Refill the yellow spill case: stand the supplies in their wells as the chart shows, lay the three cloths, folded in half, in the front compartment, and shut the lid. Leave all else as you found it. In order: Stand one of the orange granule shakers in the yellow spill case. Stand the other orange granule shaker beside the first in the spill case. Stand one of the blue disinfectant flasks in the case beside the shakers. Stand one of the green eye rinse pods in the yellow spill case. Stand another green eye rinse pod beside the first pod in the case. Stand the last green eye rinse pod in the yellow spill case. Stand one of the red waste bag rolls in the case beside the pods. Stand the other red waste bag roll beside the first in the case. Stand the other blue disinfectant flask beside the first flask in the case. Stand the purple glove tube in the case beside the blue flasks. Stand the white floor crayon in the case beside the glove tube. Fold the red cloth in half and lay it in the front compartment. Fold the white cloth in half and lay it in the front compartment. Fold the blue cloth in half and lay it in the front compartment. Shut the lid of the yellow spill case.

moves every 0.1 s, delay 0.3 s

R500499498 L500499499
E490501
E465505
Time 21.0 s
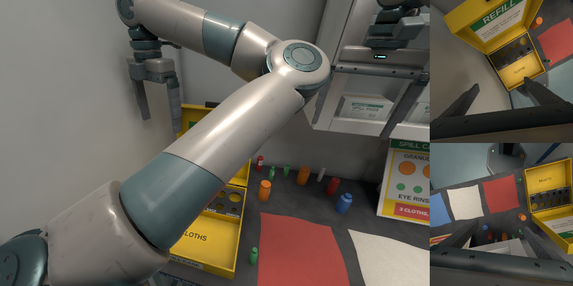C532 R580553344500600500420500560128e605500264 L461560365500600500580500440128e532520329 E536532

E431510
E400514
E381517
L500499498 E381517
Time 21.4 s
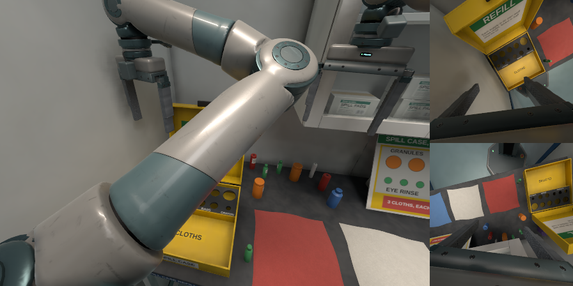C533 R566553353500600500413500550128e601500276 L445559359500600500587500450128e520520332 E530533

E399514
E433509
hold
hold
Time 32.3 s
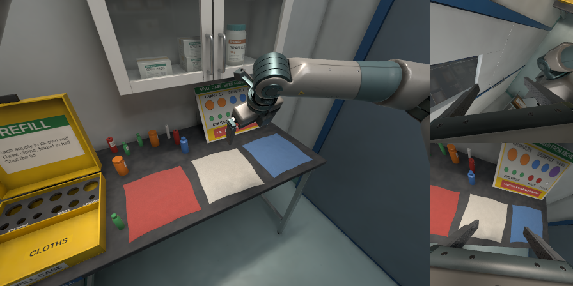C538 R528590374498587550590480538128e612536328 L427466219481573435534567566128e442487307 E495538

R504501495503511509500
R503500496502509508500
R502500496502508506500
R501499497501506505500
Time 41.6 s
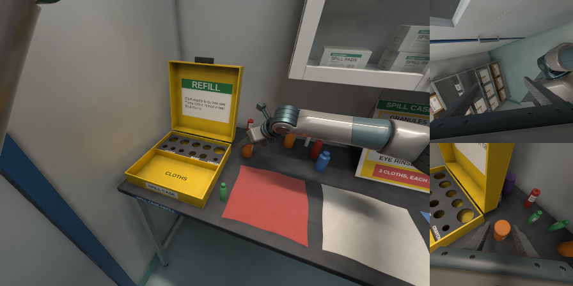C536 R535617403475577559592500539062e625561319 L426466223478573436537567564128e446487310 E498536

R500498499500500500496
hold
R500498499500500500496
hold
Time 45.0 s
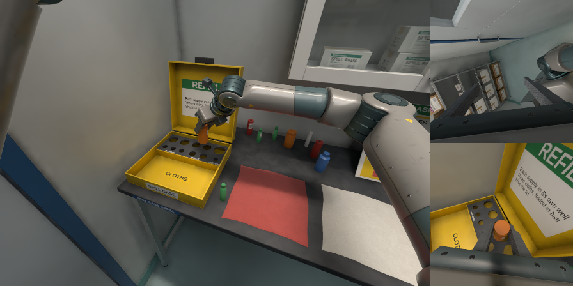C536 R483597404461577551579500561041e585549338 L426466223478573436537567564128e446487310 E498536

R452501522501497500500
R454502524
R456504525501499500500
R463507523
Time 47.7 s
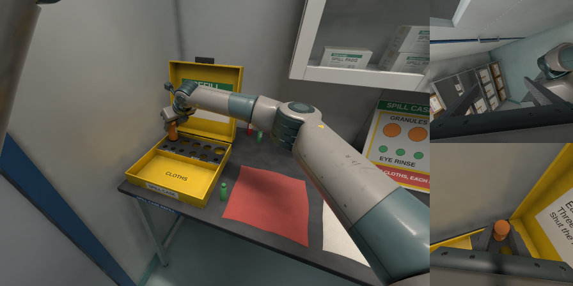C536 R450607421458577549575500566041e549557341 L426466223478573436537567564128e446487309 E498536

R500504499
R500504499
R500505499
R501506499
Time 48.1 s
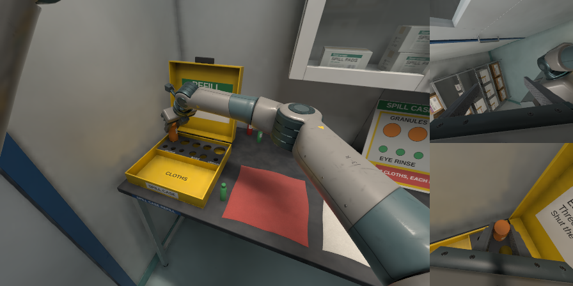C536 R450608421458577549575500566041e550558341 L426466223478573436537567564128e446487309 E498536

R501506499
R501506499
R501506498
R501507498
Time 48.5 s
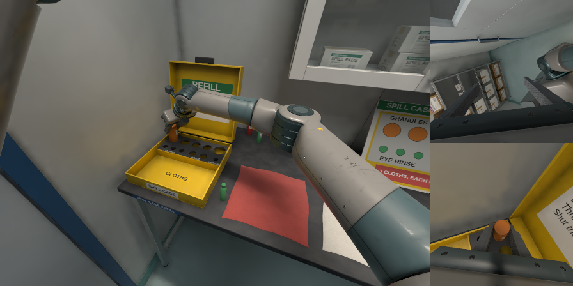C536 R450610421458577549575500566041e550559341 L426466223478573436537567564128e446487309 E498536

R501507499
R501506499
R501506499
R500505499
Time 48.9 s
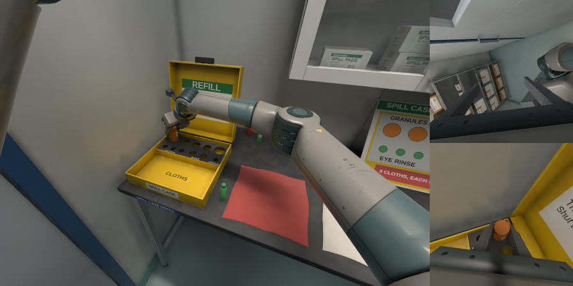C536 R450612421458577549575500566041e550561341 L426466223478573436537567564128e446487309 E498536

R500504499
R500503499
R501503499
R501503498
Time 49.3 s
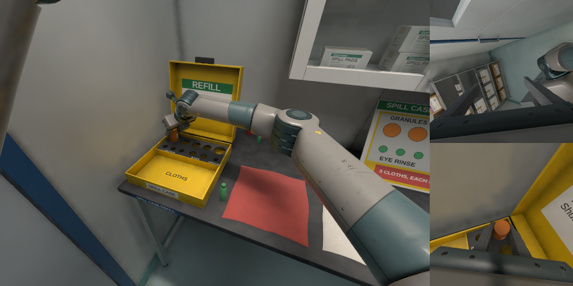C536 R450615421458577549575500566041e549562341 L426466223478573436537567564128e446487309 E498536

hold
R501499499
hold
hold
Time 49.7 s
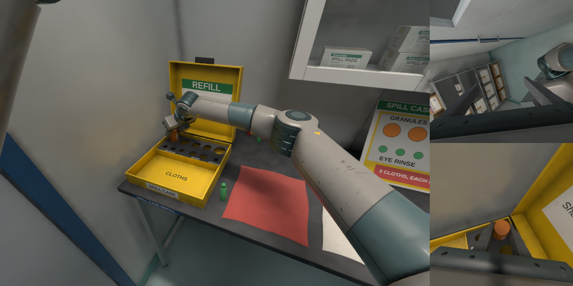C536 R450615421458576549575500566041e550563341 L426466223478574436537567564128e446487310 E498536

hold
hold
hold
R500499499500500500510
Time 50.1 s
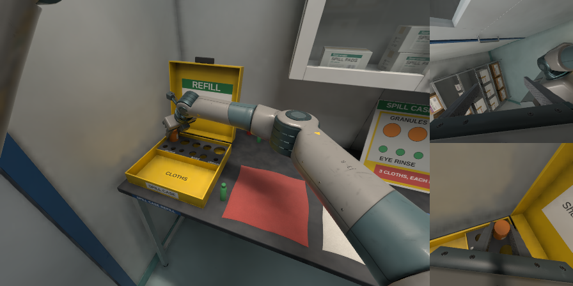C536 R450615421458577549575500566041e550562341 L426466223478573436537567564128e446488310 E498536

R500499498500500500508
hold
hold
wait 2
R502495498
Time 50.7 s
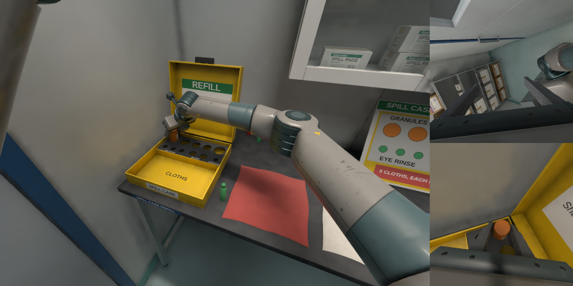C536 R450616421458577549575500566049e549562341 L426466223478573436537567564128e446487310 E498536

R503490497
R505483495
R507478493
R510473490
R513471486500501500503
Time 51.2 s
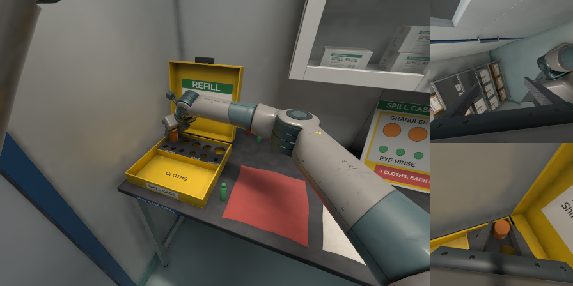C536 R450614420458577549575500566049e551561341 L426466223478573436537567564128e446487309 E498536

R521473480501503501500
R529478475501505501503
R538484469501507501500
R543489466501508501504
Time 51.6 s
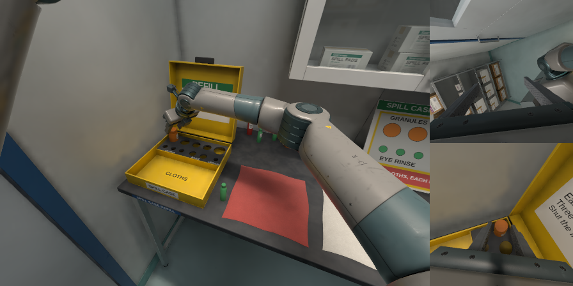C536 R454605417458576549576500565052e556556342 L426466223478573436537567564128e446487309 E498536

R546492464501509501500
R547493463501509501503
R548494462501509501500
R548495463501509501500e547496490
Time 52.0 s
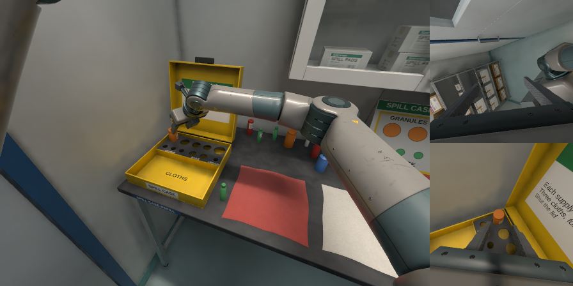C536 R466601407461575554581500558059e572553341 L426466223478573436537567564128e446487310 E498536

R549496465501510501500e544495489
R551498469501510501500
R554500474501511501500
R557503478501511500500
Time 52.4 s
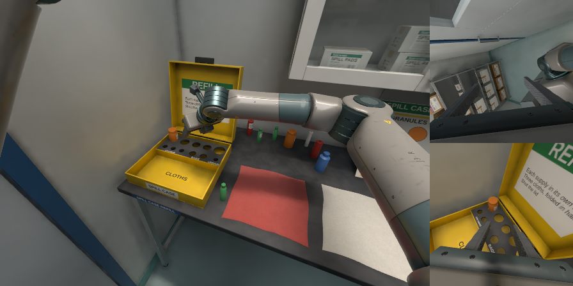C536 R479600397465573558586500551062e583552339 L426466223478573436537567564128e446487310 E498536

R558504481501511500500e544503483
R559505483501511500500e544503481
R559505484502511500500e542504480
R559505484502511500500e543505478
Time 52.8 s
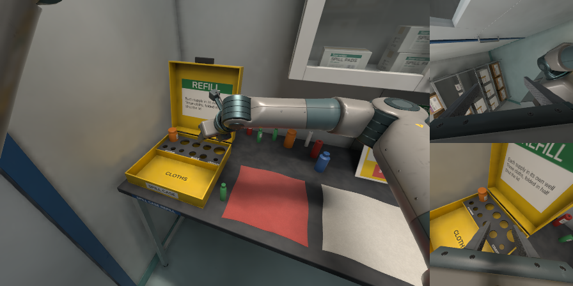C536 R496600390471572563591500541062e597552335 L426466223478573436537567564128e446488310 E498536

R559504483502511500500
R559505483501511500500
R559504483501512500500
R559504483501512500500e540505472
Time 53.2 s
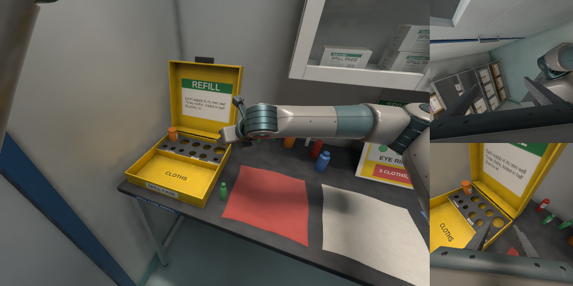C536 R517601384480570568596500529062e614553326 L426466223478573436537567564128e446487310 E498536

R559505483502512500500e537505471
R558505483502511500500e539506468
R558505483502511500500e538505466
R558504483501511500500
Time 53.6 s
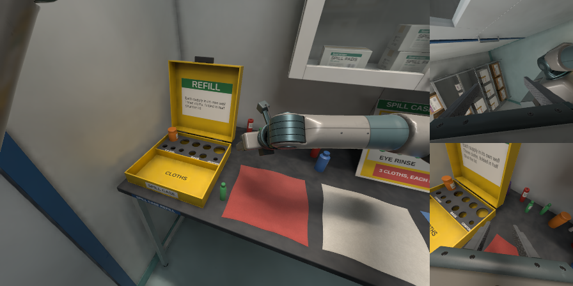C536 R535603379488569571599500517062e627555318 L426466223478573436537567564128e446487310 E498536

R558505485501511500500
R556504490501511500500
R551506502501509500500
R546508515501508500500e519505475
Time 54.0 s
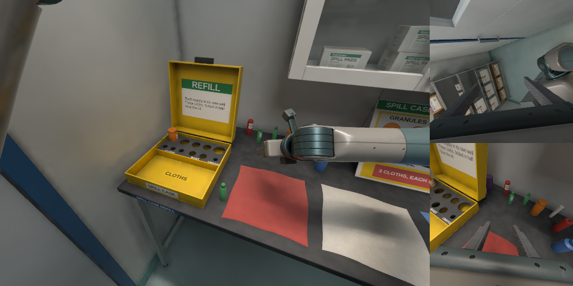C536 R553605374496568573600500505062e639557306 L426466223478573436537567564128e446487310 E498536

R540509529501506499500
R537509539501505499500
R534510544500505500500
R533510546500504500500
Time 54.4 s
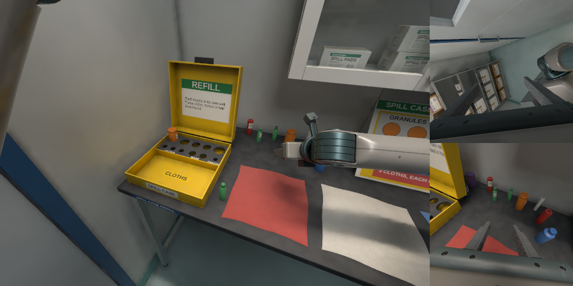C536 R569608377503567574600501496062e646559297 L426466223478573436537567564128e445488310 E498536

R532510547500504500500
R531509548501504500500e495502507
R525509549
R519509550
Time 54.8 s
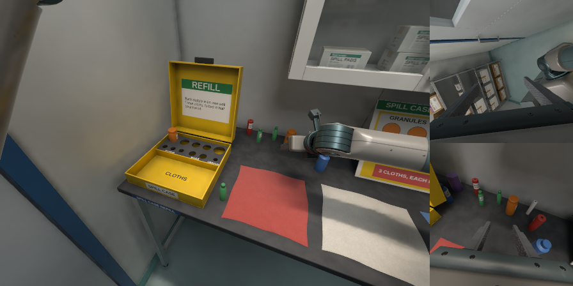C536 R580611391506567574600500491062e647561296 L426466223478573436537567564128e445488310 E498536

R513508548
R509507544
R505505538
R503504531
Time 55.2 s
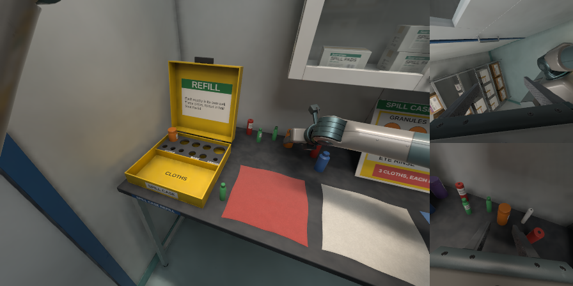C536 R587615407508567574599501488062e644562300 L426466223478573436537567564128e445487310 E498536

R502503524
R501501518e490499511
R500500511
hold
